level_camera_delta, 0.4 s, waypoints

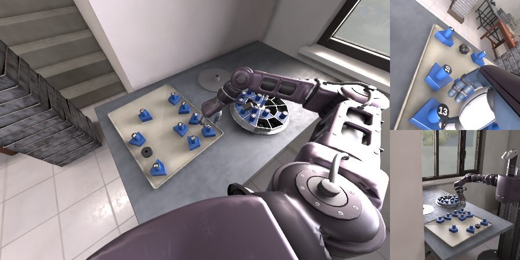R 58 428 307, 0 100 0, -95 0 -32, 30, tips 13 18 105, 20 61 106, 5 61 105, -9 34 56, -18 33 50. Base. Head -20 57. Camera 511, 0 84 54, 100 0 0

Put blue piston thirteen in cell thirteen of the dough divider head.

R500516501500499500501t500500500i500500500m500501500r500500500l500500500 B500500500
